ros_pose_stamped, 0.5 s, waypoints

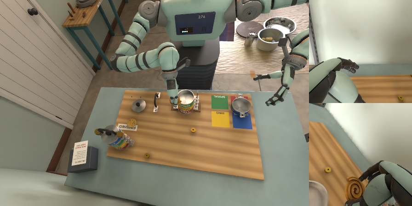R 510 -60 191, 1 0 -100, 99 14 1, 30, tips 12 10 105, 13 68 106, 5 37 58. L 480 263 246, 20 -74 -65, -97 -23 -4, 81, tips 13 16 100, 18 -95 101, 4 -96 102. Base. Camera 835 16 775, -44 -25 -86, -17 97 -19
right_pose: {position: {x: 0.5099, y: -0.0603, z: 0.1907}, orientation: {x: 0.657, y: 0.754, z: 0.002, w: 0.003}}
right_gripper: {position: 0.0302}
right_thumb: {thumb_x: 0.0125, thumb_y: 0.0098, thumb_z: 0.1047}
right_index: {index_x: 0.0127, index_y: 0.0682, index_z: 0.1057}
right_middle: {middle_x: 0.0049, middle_y: 0.0370, middle_z: 0.0576}
left_pose: {position: {x: 0.4802, y: 0.2633, z: 0.2455}, orientation: {x: 0.705, y: -0.570, z: 0.341, w: 0.247}}
left_gripper: {position: 0.0806}
left_thumb: {thumb_x: 0.0127, thumb_y: 0.0162, thumb_z: 0.1002}
left_index: {index_x: 0.0183, index_y: -0.0952, index_z: 0.1006}
left_middle: {middle_x: 0.0036, middle_y: -0.0957, middle_z: 0.1021}
base: {forward: 0.0000, left: 0.0000, turn_left: 0.000}

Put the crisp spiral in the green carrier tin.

right_pose: {position: {x: 0.4518, y: -0.0183, z: 0.1853}, orientation: {x: 0.702, y: 0.712, z: -0.002, w: 0.001}}
right_gripper: {position: 0.0157}
right_thumb: {thumb_x: 0.0126, thumb_y: 0.0138, thumb_z: 0.1046}
right_index: {index_x: 0.0129, index_y: 0.0644, index_z: 0.1056}
right_middle: {middle_x: 0.0049, middle_y: 0.0369, middle_z: 0.0581}
left_pose: {position: {x: 0.4797, y: 0.2640, z: 0.2456}, orientation: {x: 0.705, y: -0.571, z: 0.341, w: 0.247}}
left_thumb: {thumb_x: 0.0131, thumb_y: 0.0166, thumb_z: 0.1000}
left_index: {index_x: 0.0182, index_y: -0.0959, index_z: 0.1007}
base: {forward: -0.0001, left: 0.0001, turn_left: 0.000}
